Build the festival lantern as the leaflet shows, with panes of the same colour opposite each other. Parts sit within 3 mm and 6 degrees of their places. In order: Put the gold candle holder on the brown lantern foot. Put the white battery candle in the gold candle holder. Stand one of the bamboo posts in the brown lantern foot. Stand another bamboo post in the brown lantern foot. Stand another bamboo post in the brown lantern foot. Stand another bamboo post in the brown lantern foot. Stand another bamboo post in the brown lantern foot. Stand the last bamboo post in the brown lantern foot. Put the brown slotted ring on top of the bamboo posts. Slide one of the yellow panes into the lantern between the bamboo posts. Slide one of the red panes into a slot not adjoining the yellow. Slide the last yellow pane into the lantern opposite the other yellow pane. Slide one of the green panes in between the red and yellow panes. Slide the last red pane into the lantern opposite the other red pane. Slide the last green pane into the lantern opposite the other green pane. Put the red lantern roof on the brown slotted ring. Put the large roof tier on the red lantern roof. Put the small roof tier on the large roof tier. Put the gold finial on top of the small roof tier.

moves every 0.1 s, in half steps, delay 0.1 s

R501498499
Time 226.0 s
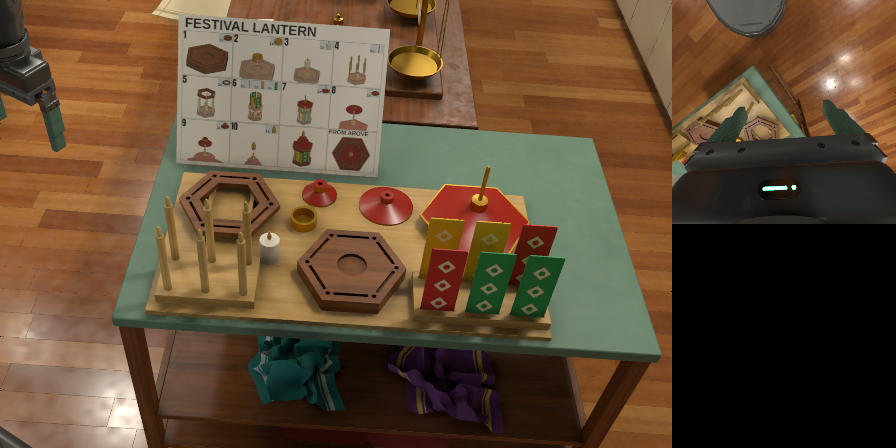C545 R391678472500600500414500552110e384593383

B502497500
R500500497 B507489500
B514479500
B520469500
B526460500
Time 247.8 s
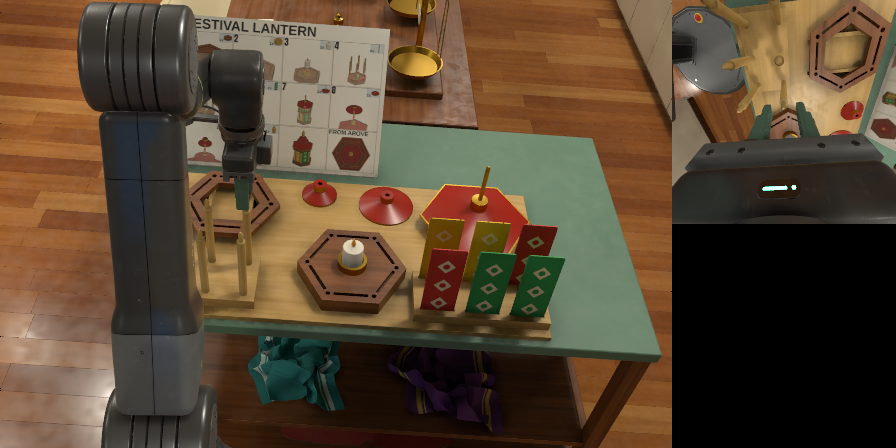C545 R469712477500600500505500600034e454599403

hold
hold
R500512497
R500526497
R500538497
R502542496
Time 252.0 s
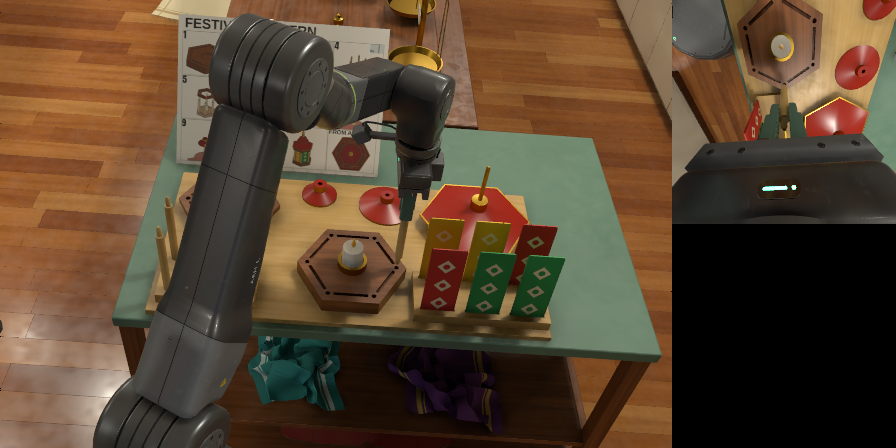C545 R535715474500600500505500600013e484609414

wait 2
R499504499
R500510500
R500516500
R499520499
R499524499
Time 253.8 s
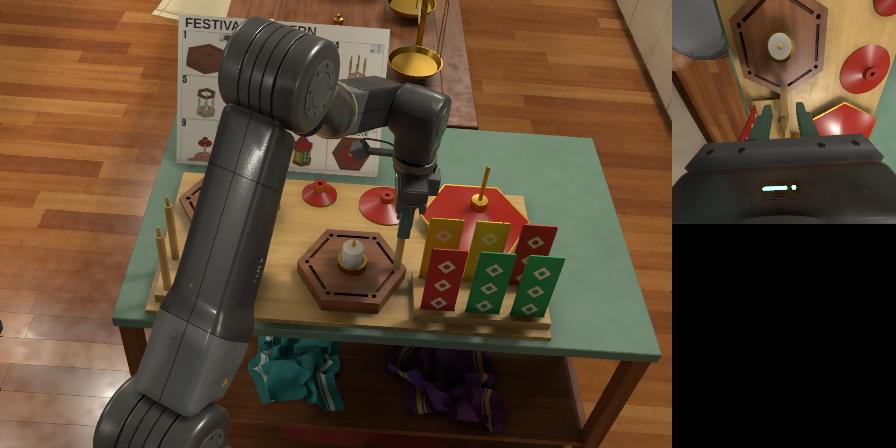C545 R536723474500600500505500600034e485612417

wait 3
R499488499
R499476499
R499458499
R499446499
R493442498
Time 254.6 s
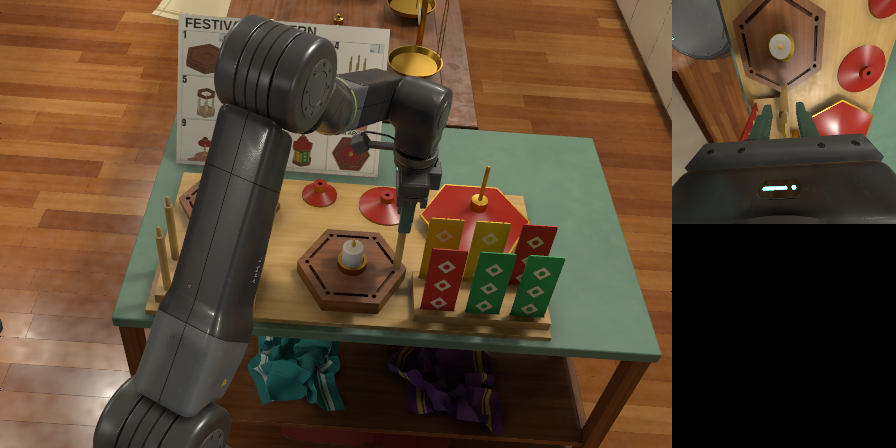C545 R535719474500600500505500600034e484610415

R483444499
R460452501
R439464501
R413478502
R398488503
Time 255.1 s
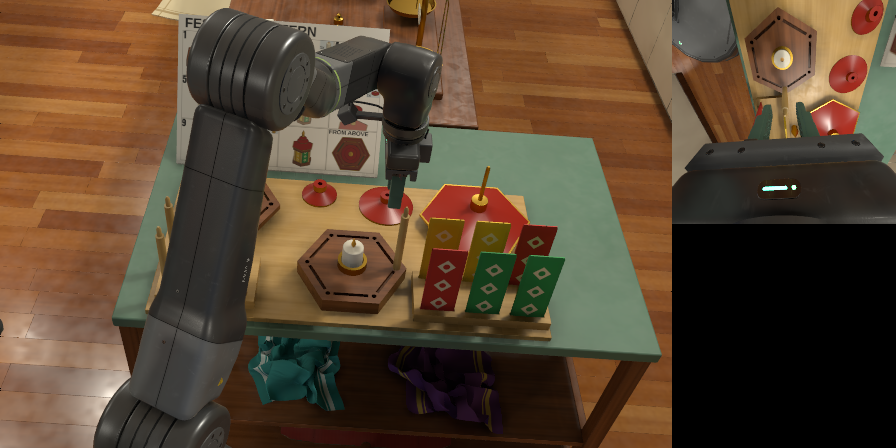C545 R528706475500600500505500600034e478605409

R388496503
R387500502
R387502502
R387502502
R385502503
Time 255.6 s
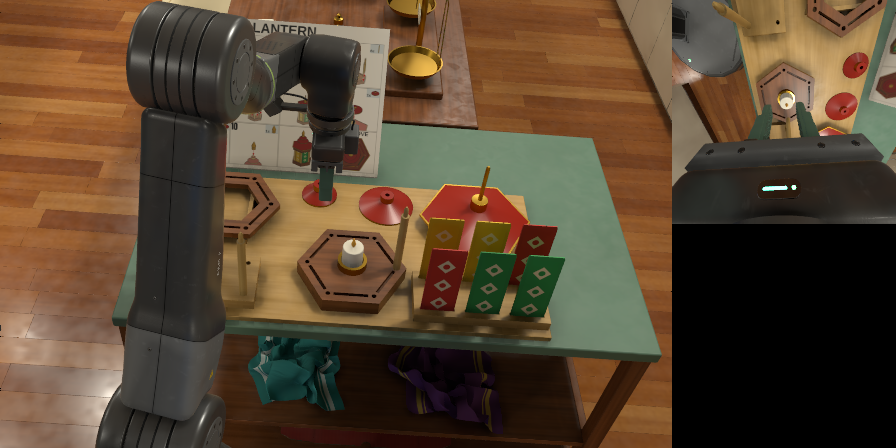C545 R499705476501600500505500600034e465600403

R385502503
R387502502
R389504502
R398510503
R411516502
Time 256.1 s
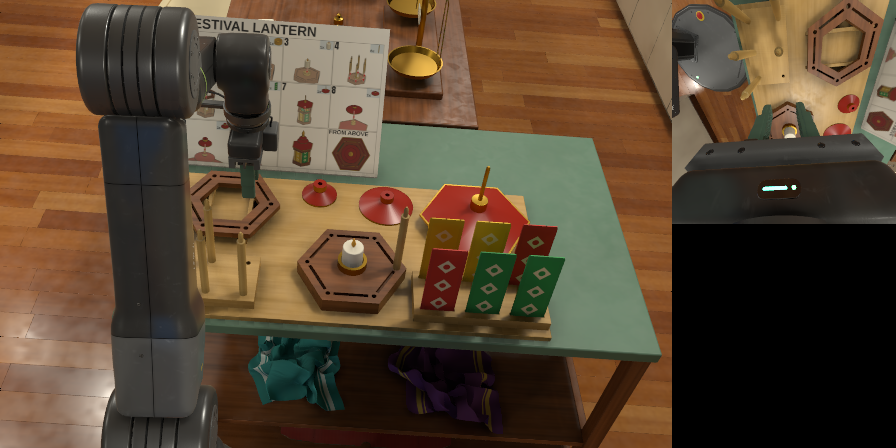C545 R469706477501600500505500600034e454598400

R433522500
R459526499
R482520500
R494512500
R500506497
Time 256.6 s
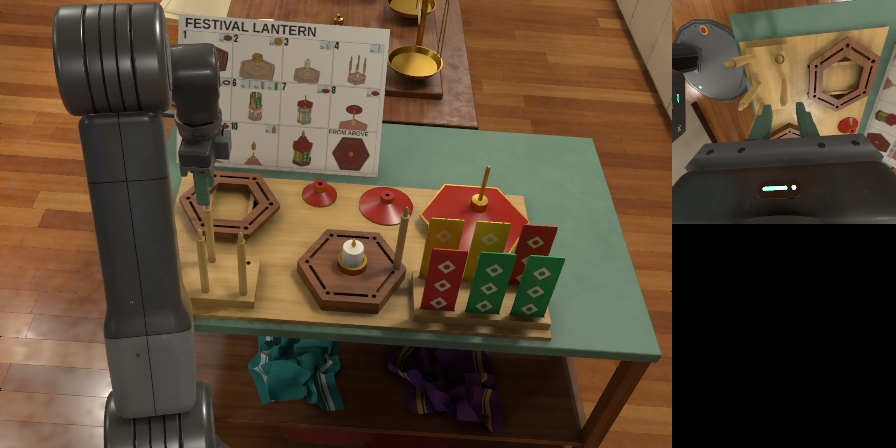C545 R453711477500600499505501600034e448599402

hold
hold
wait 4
R503500497
hold
hold
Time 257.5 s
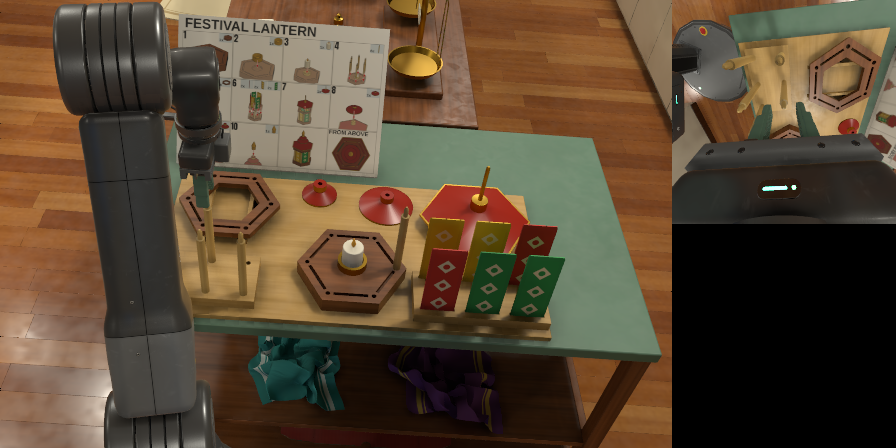C545 R453712477500600500505500600034e448599403

hold
R500510497
R501524499
R501538499
R500544497
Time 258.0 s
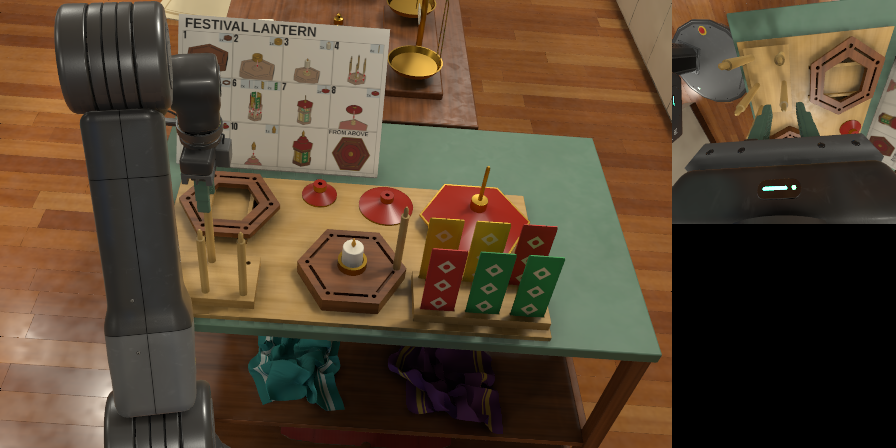C545 R453716477500600500505500600034e448600404

R500540497
R502532496500500500466
R503520497
R501510499
hold
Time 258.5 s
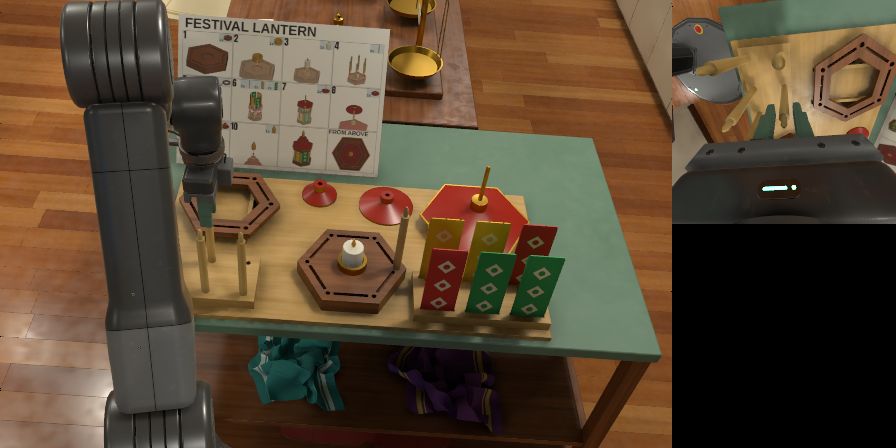C545 R453725477500600499505501600015e447602410

R500500497
hold
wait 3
R500490497
R500480497
R500464497
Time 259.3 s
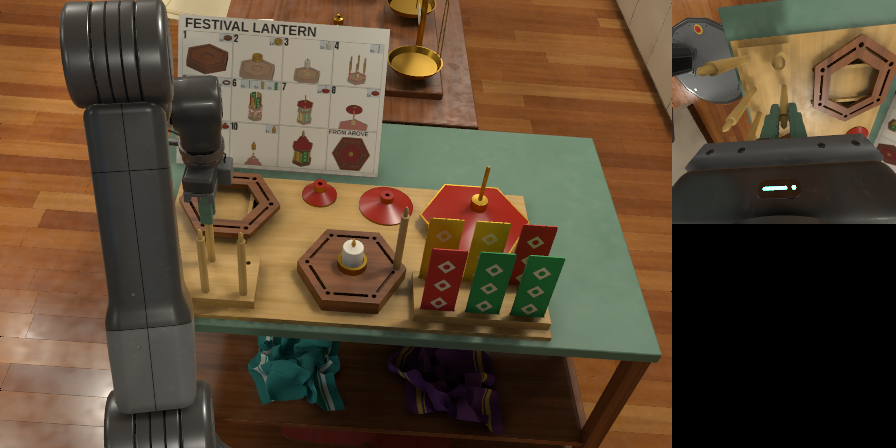C545 R453723477500600500505500600013e447602409

R501456499
R510456499
R521462503
R541472507
R559480509
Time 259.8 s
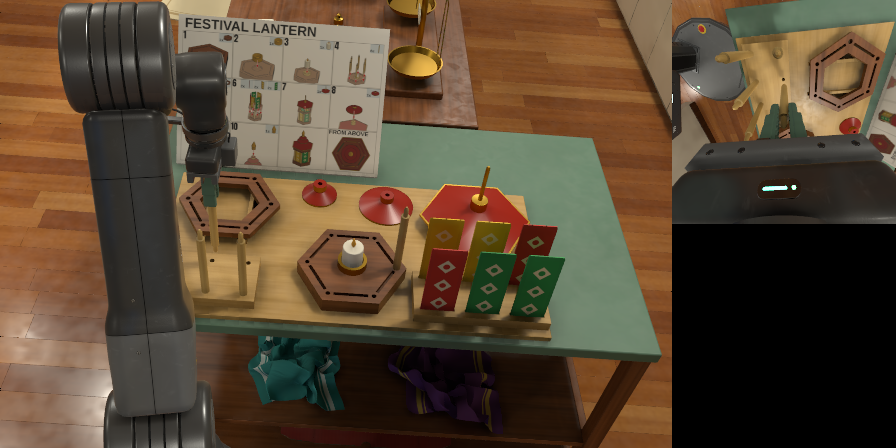C545 R456713478500600500505500600013e449600404

R579488513
R593490517
R599492519
R602494519
R602496519
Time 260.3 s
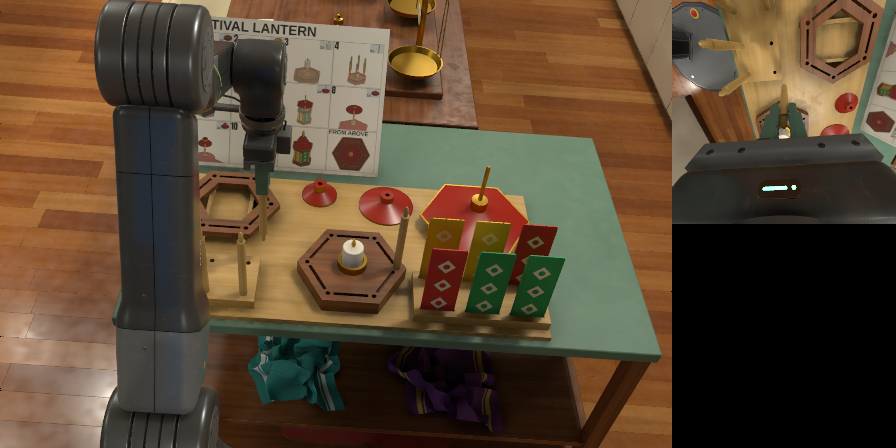C545 R479711482500600499505501600013e457601407

R602494519
R601492517
R601492517
R601496517
R598500517
